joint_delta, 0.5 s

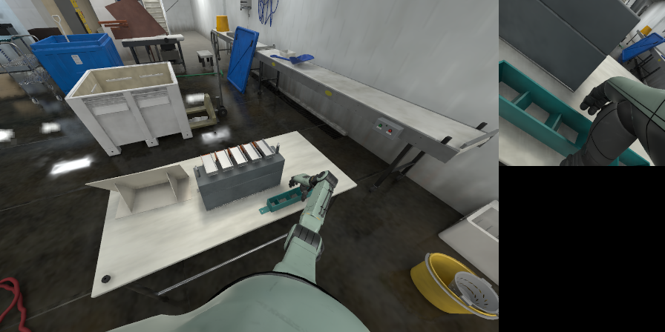R joints 11 39 53 32 -72 -61, 766 -16 64, -1 0 -100, 70 71 0, 94, tips 20 0 149, 27 112 150, 6 113 150, -16 112 145. Torso joints 659. Base. Head 21 45. Camera 106 30 881, 66 26 -71, 37 -93 0

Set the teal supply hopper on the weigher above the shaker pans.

R500503469505526483492t500504500i500497501m500497500r500500500 B500500500 E500500
